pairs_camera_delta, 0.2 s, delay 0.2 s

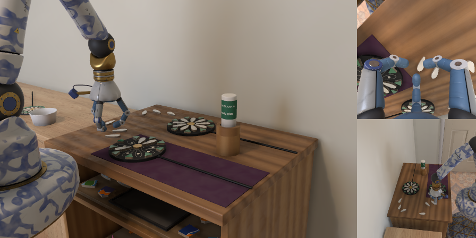R -215 28 1081, 1 96 29, 22 -29 93, 33, tips 0 -26 133, 21 12 133, -21 12 132. Base. Camera 391, -3 -95 -31

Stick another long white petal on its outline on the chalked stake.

position x=+9 y=+1 z=+7 rotation rx=+0.3 ry=+5.1 rz=+1.3 grip=-2 thumb thumb_x=+0 thumb_y=+3 thumb_z=-1 index index_x=+0 index_y=+0 index_z=-1 middle middle_x=+0 middle_y=+0 middle_z=+0 | base forward=+0 left=+0 turn_left=+0.0
